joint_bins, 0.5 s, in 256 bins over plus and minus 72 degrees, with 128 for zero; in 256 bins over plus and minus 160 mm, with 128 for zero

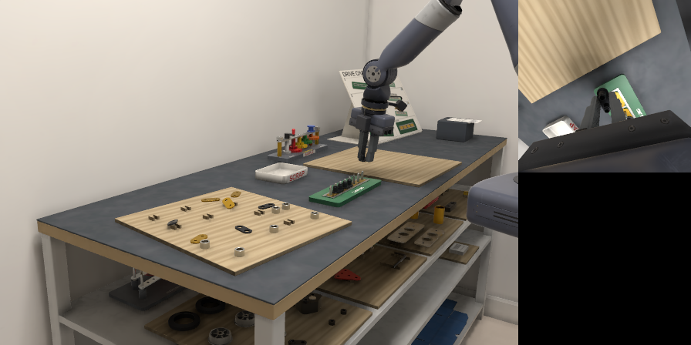R joints -15 40 95 -3 37 102, 504 108 77, 14 0 -99, -99 -8 -14, 19. Torso joints 501. Base. Camera -447 1120 381, 79 -55 -25, -57 -82 1

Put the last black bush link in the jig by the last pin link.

116 129 133 131 119 115 1 128 128 128 128
